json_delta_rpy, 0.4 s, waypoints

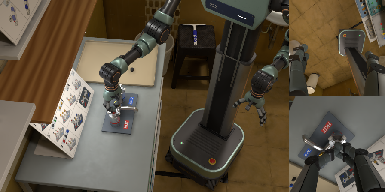R 604 -268 982, 1 -1 -100, 96 -28 1, 0, tips 0 -2 143, 12 2 145, -12 2 145. L 241 250 971, -1 -2 -100, -7 -100 2, 126, tips 0 75 145, 12 -74 147, -12 -74 147. Base. Camera 1305 462 2244, -51 -40 -76, -61 79 -1

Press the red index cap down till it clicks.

{"right": {"position": {"x": -1.9, "y": 0.7, "z": -17.6}, "rotation": {"roll": 0.1, "pitch": 0.4, "yaw": 0.0}, "thumb": {"thumb_x": 0.0, "thumb_y": 18.5, "thumb_z": -11.2}, "index": {"index_x": 0.0, "index_y": -14.4, "index_z": -7.4}, "middle": {"middle_x": 0.0, "middle_y": -14.4, "middle_z": -7.4}}, "left": {"position": {"x": 0.4, "y": -0.3, "z": 0.2}, "rotation": {"roll": 0.0, "pitch": 0.1, "yaw": 0.0}}}
